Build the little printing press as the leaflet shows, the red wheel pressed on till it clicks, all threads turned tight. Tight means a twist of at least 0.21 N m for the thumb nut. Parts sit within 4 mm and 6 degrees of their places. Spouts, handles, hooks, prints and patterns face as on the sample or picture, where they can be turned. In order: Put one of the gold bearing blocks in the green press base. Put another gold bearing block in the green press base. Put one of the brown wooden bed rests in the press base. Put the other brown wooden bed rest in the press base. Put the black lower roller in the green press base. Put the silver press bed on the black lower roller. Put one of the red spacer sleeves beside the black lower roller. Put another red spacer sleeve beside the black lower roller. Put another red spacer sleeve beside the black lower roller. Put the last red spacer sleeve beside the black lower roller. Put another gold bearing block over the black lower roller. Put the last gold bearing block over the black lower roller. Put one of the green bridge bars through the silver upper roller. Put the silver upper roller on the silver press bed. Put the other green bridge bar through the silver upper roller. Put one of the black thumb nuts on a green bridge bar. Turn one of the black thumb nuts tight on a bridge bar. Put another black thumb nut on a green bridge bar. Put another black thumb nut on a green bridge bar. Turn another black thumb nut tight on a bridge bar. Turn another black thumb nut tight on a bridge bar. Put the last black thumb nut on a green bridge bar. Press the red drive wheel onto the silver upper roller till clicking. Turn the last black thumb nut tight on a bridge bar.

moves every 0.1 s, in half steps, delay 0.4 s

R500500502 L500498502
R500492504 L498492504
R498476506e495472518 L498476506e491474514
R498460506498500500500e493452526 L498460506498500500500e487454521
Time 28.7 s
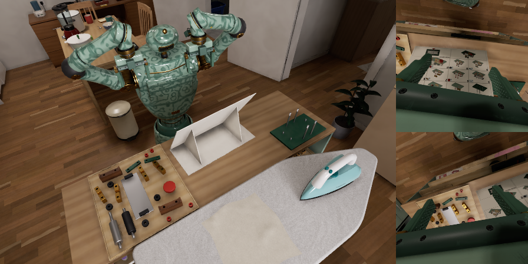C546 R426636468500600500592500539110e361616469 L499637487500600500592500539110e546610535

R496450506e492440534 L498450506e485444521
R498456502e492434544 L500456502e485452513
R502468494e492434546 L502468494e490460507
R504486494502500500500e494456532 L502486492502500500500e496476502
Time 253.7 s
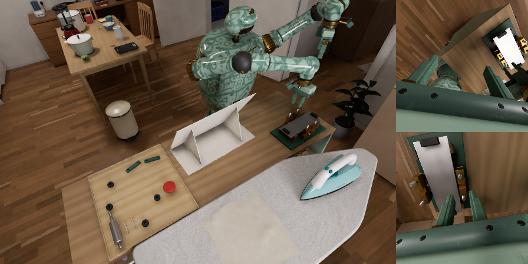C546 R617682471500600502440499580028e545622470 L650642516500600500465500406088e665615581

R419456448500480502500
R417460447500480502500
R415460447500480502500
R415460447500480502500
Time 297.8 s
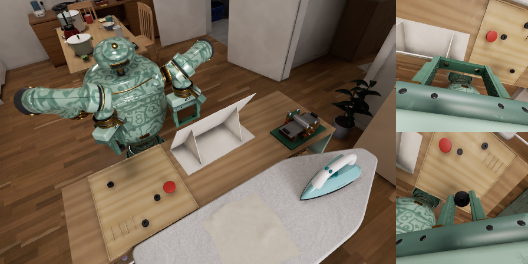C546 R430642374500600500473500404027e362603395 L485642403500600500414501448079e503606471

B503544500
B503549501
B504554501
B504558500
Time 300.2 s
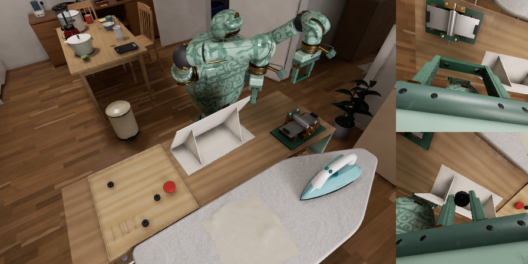C546 R554642433500600500474500403027e486603453 L610642462499600499415499448079e627606530

hold
hold
hold
hold
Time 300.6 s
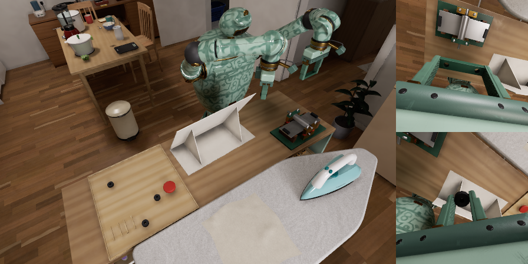C546 R565642438500600500474500403027e497603459 L620642467500600499415499448079e638606536

hold
L504510494
L507522484
L516544471
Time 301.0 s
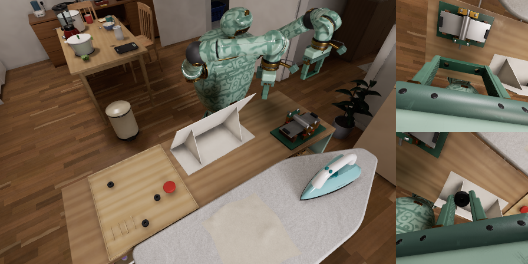C546 R565642438500600500474500403027e497603459 L620642467500600500415500448079e638606535

L522562459
L527574453
L529578449
L529580451498502498500
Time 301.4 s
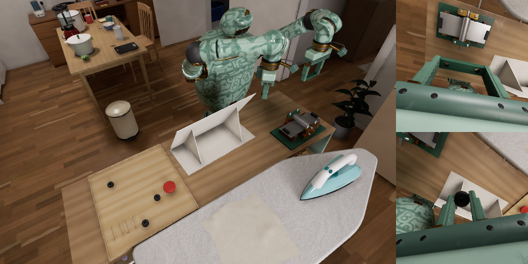C546 R565642438500600500474500403027e497603459 L621645465500600500415499448079e638608534

L527582453
L524586459
L520588465498500500500
L511584481
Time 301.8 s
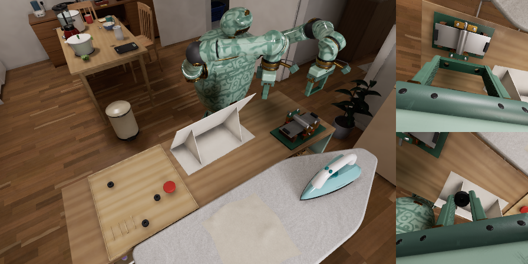C546 R565642438500600500474500403027e497603459 L626660456499600500415500448079e639616527

L502574494
L500552500
L500530500
L500516502
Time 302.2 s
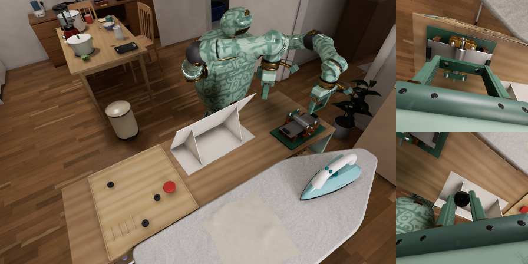C546 R565642438500600500474500403027e497603459 L631679447500600500414500449079e639628519

L500506502
hold
hold
L498500500
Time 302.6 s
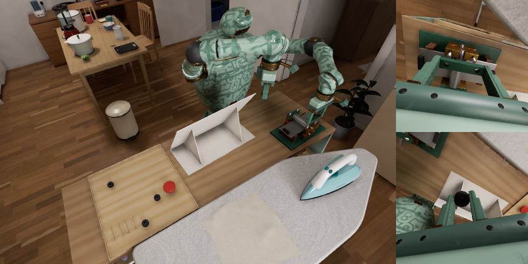C546 R565642438500600500474500403027e497603459 L632691446500600499414500449079e642634519

L500502500
L500504502
L500506502502500500500
L500508500
L500510500
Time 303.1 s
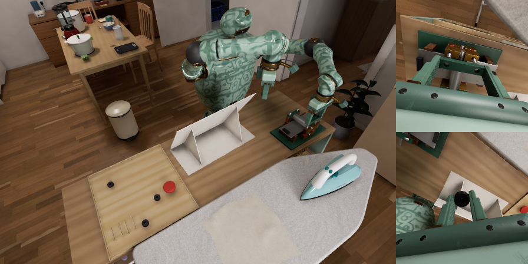C546 R565642438500600500474500403027e497603459 L632692446500600499414500449079e642635519

L502510502
L502508502
L500508500
L498508500
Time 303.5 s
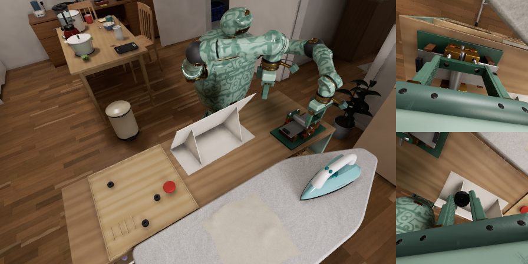C546 R565642438500600500474500403027e497603459 L632694446500600500414500449079e642636518

L498512500
L500512502
L500510502
L500508502
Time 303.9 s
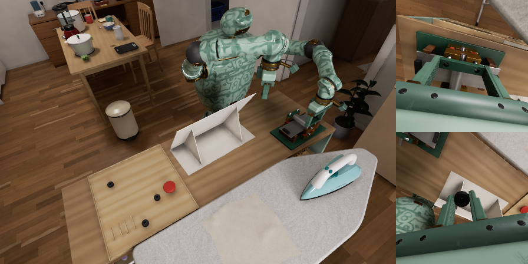C546 R565642438500600500474500403027e497603459 L632696446500600500414500449079e642637518

L500508502
L500508500
L500508500
L500508502
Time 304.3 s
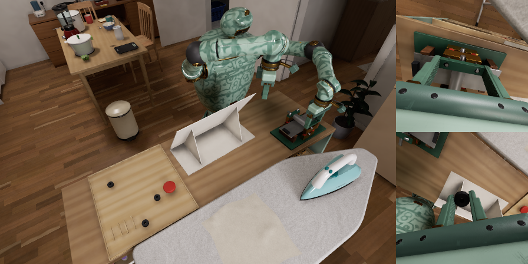C546 R565642438500600500474500403027e497603459 L632699446500600500414500449079e642638518

L500510502
L500498500
hold
hold
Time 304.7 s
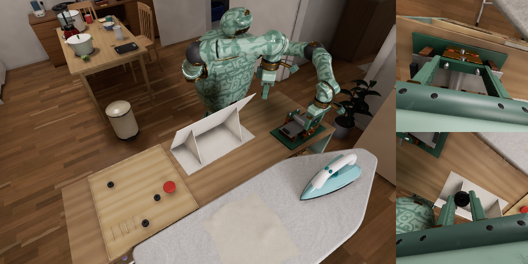C546 R565642438500600500474500403027e497603459 L632700446500600500414500449079e643639518

hold
hold
hold
hold
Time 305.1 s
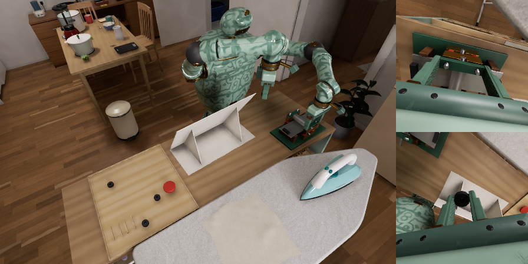C546 R565642438500600500474500403027e497603459 L632700446500600500414500449079e642639517

L498500502
hold
L498504502
L498506502
L498506502
L500504502
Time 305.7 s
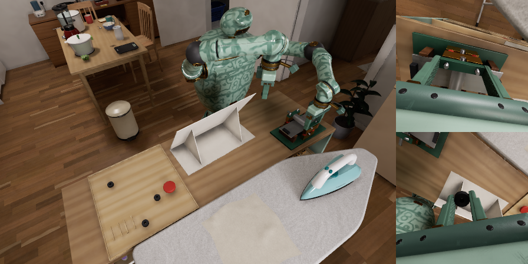C546 R565642438500600500474500403027e497603459 L632700446500600500414500449079e643639518

hold
hold
L498500500500500500511
hold
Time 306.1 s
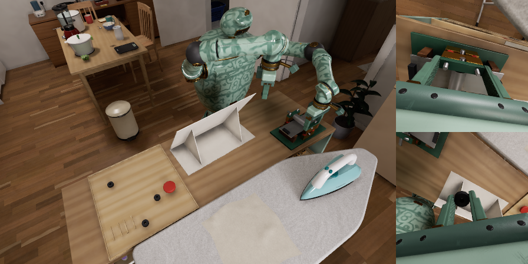C546 R565642438500600500474500403027e497603459 L632702446500600500414500449079e643640518

L500498502
L500486502
L500468502
L498438502
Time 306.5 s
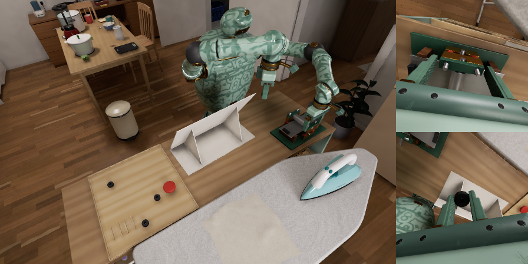C546 R565642438500600500474500403027e497603459 L632702446500600500414500449090e643640517

R500498502 L500412502
R510506509500496500500 L505404512
R525516517500490500500 L515404527500500500460
R548532533500482500500 L527410548500500500460
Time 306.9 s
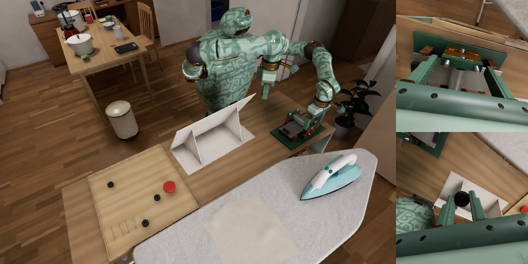C546 R565642438500600500474500403027e497603459 L632698446500600500414500449090e643639518

R570544544500476500500 L537422562502502500463
R581550550500472498500 L542430570
R585554553500470498500 L544432572
R583556555500470498500 L544436574
